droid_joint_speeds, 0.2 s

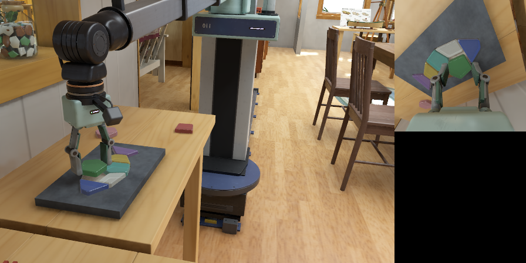R joints 7 82 279 274 0 -82 -64, 1043 -127 52, 0 0 -100, 84 -55 0, 50. Torso joints 639. Camera 1594 184 357, -92 -17 -36, -20 98 4

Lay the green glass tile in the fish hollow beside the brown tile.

[0.00, -0.01, 0.002, 0.002, 0.00, 0.01, 0.00, 0.61, 0.000]
